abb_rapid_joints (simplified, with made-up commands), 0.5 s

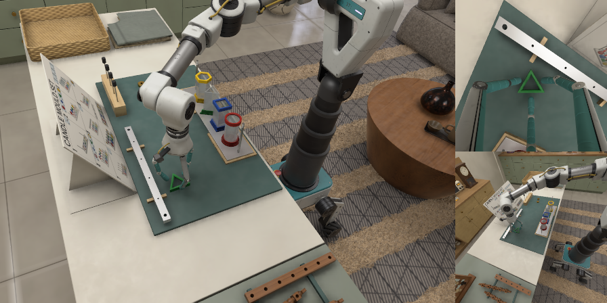R joints 86 -5 -107 34 -80 75 -53, 659 106 818, 0 0 -100, 4 -100 0, 51, tips 0 -32 200, 27 16 200, -27 16 200. Torso joints 353. Base. Camera 893 729 1664, -37 -58 -73, -89 44 10
MoveAbsJ [85.8,-5.0,-107.4,34.4,-79.8,75.1,-53.0], v10, fine, tool0;
g_MoveTo 50.6;
Set_thumb [0.0,-32.0,199.8];
Set_index [27.4,16.0,199.7];
Set_middle [-27.1,15.7,199.9];
Set_torso [353.0];
Set_base [0.0,0.0,0.0];

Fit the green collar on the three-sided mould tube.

MoveAbsJ [84.4,-5.7,-107.7,32.6,-80.1,74.2,-54.4], v30, fine, tool0;
g_MoveTo 50.7;
Set_index [27.6,16.1,199.8];
Set_middle [-27.3,15.8,200.0];
